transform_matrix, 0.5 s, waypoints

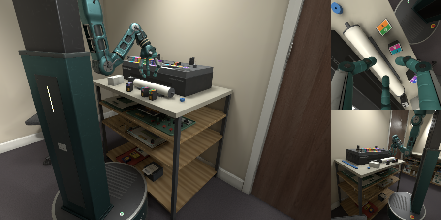R 324 -155 908, 2 -3 -100, -10 99 -3, 50, tips 0 -33 153, 29 17 152, -29 17 152. Base. Camera -582 -636 1107, 85 35 -38, 39 -92 2
matrix: -0.995 -0.099 0.025 0.324 -0.100 0.995 -0.028 -0.155 -0.022 -0.030 -0.999 0.908; gripper: 0.050; thumb: 0.000 -0.033 0.153; index: 0.029 0.017 0.152; middle: -0.029 0.017 0.152
base: 0.000 0.000 0.000

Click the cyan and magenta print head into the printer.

matrix: -0.999 -0.041 -0.002 0.286 -0.041 0.999 -0.001 -0.145 0.002 -0.001 -1.000 0.863; index: 0.030 0.017 0.152
